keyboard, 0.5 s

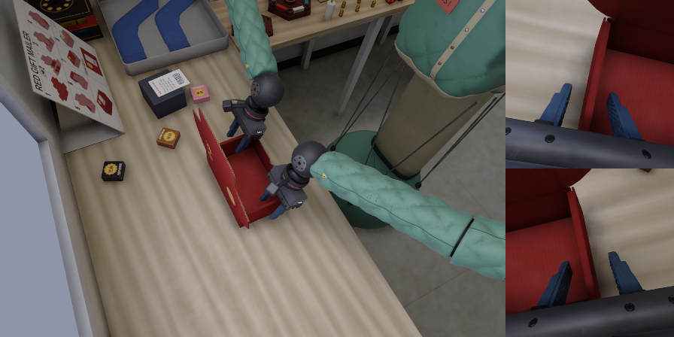R -11 852 574, -40 90 -18, -44 -1 90, 52. L 88 857 364, -38 90 -20, -44 2 90, 50. Base. Camera 1694, 4 87 49, 100 -5 0

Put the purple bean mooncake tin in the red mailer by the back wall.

R> d33 r38 w97 i2 q16 l5 z38 L> d70 r65 s33 i5 j1 z10
